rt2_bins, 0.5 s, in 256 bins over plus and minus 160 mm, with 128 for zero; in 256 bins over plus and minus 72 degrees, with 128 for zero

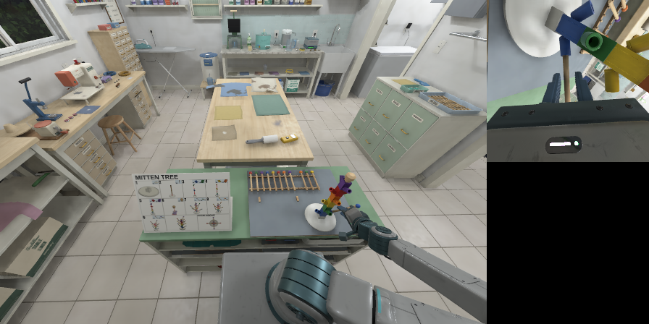R 357 -308 909, 79 -2 -62, 54 52 67, 24. Base. Camera 5 149 1604, 69 -1 -72, -1 -100 0

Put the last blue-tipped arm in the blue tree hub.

0 78 91 146 129 159 144 200 128 128 128
